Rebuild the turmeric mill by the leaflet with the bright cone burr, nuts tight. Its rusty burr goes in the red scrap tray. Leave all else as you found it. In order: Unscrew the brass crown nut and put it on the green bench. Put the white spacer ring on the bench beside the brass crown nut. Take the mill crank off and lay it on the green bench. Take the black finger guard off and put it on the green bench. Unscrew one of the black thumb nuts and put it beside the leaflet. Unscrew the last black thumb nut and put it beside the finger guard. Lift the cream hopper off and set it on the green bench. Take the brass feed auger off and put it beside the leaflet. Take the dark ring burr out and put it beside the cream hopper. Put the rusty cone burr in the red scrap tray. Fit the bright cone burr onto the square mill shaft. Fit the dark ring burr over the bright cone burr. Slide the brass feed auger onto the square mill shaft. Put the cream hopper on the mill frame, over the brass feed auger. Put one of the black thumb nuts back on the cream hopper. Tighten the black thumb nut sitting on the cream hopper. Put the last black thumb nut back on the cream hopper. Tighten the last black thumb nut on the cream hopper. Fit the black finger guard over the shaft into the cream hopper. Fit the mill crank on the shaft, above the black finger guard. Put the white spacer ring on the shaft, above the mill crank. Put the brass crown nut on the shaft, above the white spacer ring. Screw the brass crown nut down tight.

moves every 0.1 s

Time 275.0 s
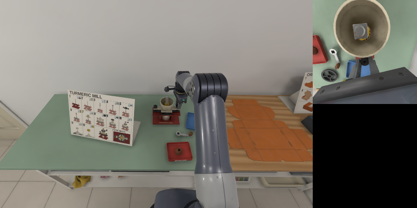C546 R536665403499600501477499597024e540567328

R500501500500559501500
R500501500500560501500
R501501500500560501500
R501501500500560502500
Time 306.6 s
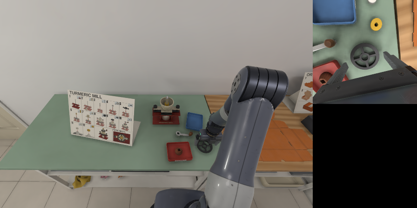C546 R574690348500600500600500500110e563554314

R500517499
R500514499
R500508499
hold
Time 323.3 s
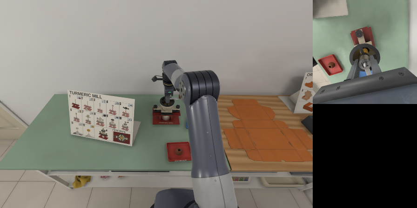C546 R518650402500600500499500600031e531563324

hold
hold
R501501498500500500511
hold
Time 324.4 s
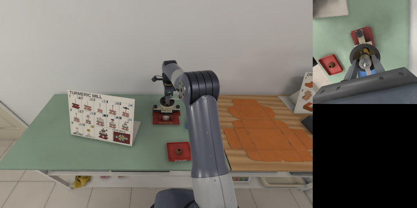C546 R518650402500600500499500600042e531563324

R503461498500502500500
R510458497500511500500
R521466494500522500500
R537481490500533500500
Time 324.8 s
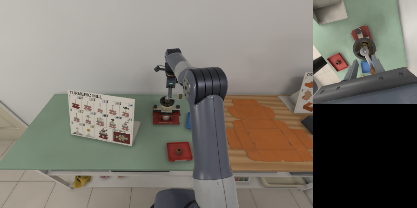C546 R522634401500600500516500599042e534557320

R550497486500542500500
R555511484500547500500
R553520484500547500500
R551525485501546500500
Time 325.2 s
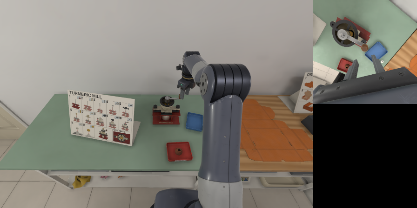C546 R544637395500600500574500567042e543552316

R551530485501548500500
R547532486500547500500
R547535487500548500500
R544537488500547500500
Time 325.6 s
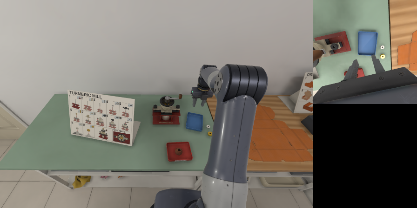C546 R566652390500600500600500500042e553554316

R541539487500547500500
R539543488500547499500
R535545489500546499500
R529547491501545500500
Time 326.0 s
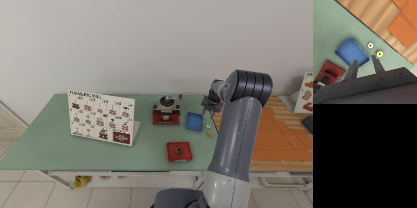C546 R583671385500600499575500433042e563562321

R522546493501540500503
R512537495501525500500
R505524498500509499500
R501510499500502499500
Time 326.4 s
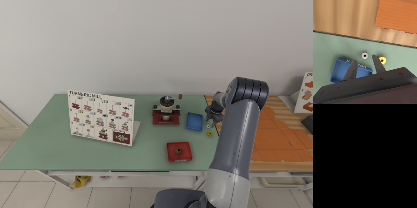C546 R589687383500600500543500410045e568571326

R500502499
hold
hold
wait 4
R499499500
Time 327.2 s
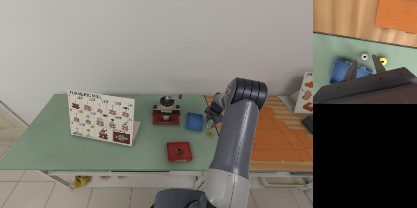C546 R589688383500600500543500410045e569571327

hold
hold
hold
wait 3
R500507498
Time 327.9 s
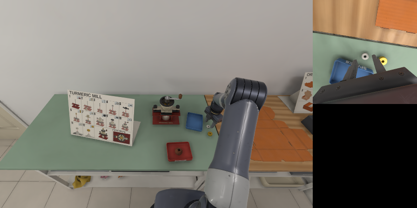C546 R589688384500600500543500410045e568571327

R500515498
R500517498
R500514498
R500508499
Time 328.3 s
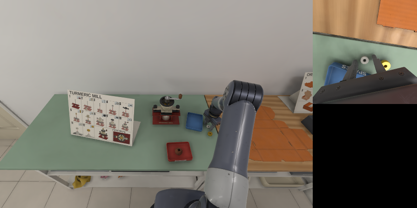C546 R589695383500600500543500410045e569575329

R500502499
hold
R500499499500500500464
hold
hold
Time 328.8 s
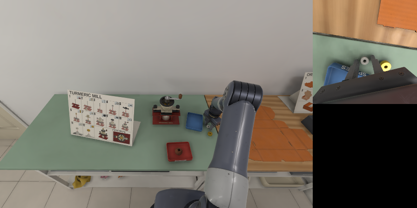C546 R589696383500600500543500410032e569576329

hold
hold
hold
hold
hold
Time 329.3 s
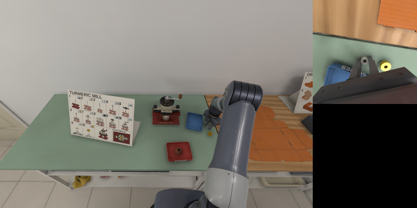C546 R589696383500600500543500410023e569576329

R500492499
R499483499500498500500
R494468501500486500500
R487454503500473500500
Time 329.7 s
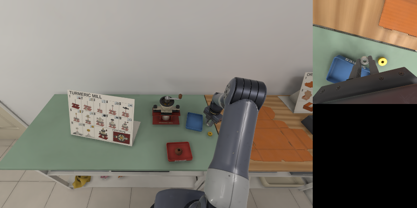C546 R587685384500600500556500417023e568571327

R478448505500462500500
R471449507500456500500
R465450509500453500500
R462453510499453500500
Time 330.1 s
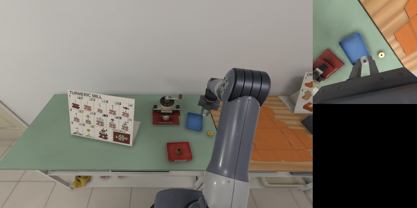C546 R574663387500600501595500470023e559559320

R459455511499453500500
R458458510500454500500
R456460511500453500500
R453462511500453500500
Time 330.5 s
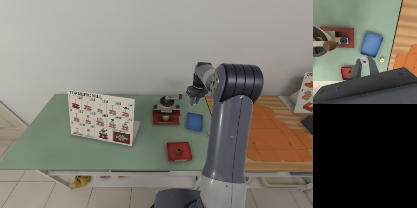C546 R555645392501600501592499540023e549553316

R452466512500454500500
R450467513500452501500
R449474513499454500500
R447481513500454500500
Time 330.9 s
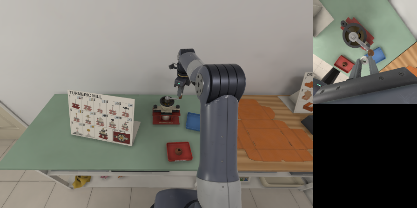C546 R532632398500600500542500591023e539553316

R452496512500458500500
R461510509500465501500
R477519505500479501500
R491519502
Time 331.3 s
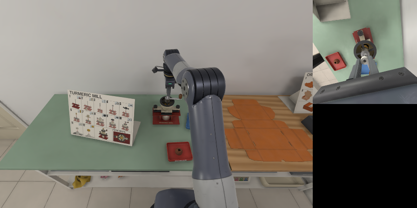C546 R518637402499600500500500600023e532558321

R499511499501498500500
hold
hold
hold
hold
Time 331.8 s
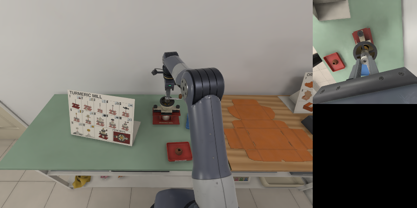C546 R518639402499600501499499600023e531559321

hold
R501499499
R502499499
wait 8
R501502500
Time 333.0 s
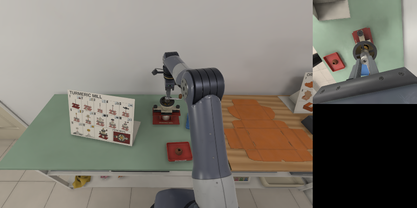C546 R518639402499600501499499600023e531559321

R500505500500501501500
R500506500
R501504499
R501502498
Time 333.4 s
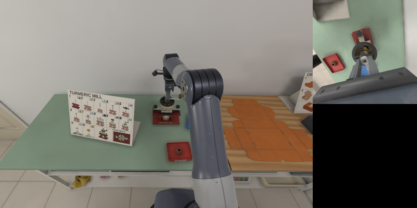C546 R518642402499600501500499600023e532560322

hold
hold
R501503498
R501506498
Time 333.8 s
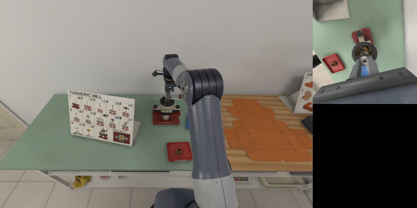C546 R518642402499600501500499600023e532560322

R501507498
R501506498
R501504498
hold
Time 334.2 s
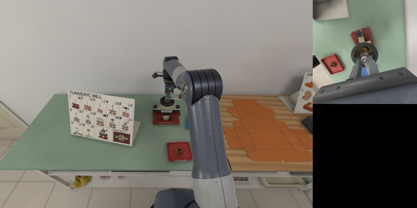C546 R518645402499600501500499600023e531561322

hold
R501501499499500500510
hold
R501500498
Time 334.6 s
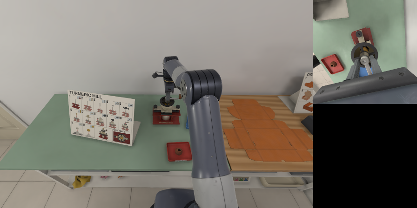C546 R518645402499600500500500600032e531561323

hold
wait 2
R501499499
hold
hold
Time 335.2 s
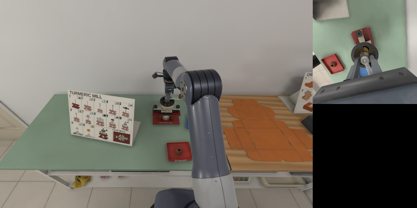C546 R518645402499600500500500600033e531561323

R501488499
R503478498
R513474493501501500500
R525477487500503500500
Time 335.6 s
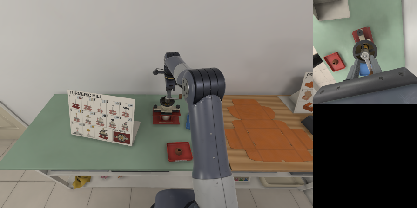C546 R520638401499600500501500600033e533558320

R540486480500505500500
R551497475500506500500
R555506472500506499500
R554511473500506499500
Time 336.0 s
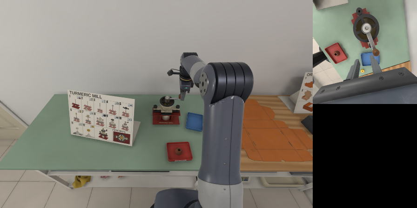C546 R540636392499600501509499600033e542549312

R552516474500506500500
R551521474499507500500
R549526475499507499500
R547530476500506499500
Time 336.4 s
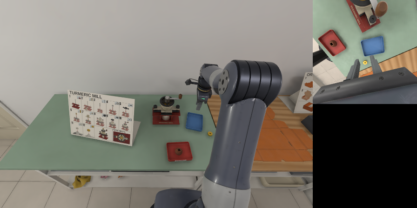C546 R562646381499600500519500598033e551547308

R545536477500506500500
R541539479500506500500
R535544482500507499500
R530548484500507499500
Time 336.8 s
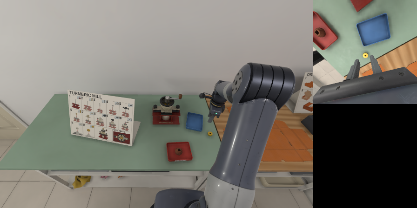C546 R581663372499600500529500596033e561551311

R522551488500506499500
R515550491500505499515
R508540495
R504525498
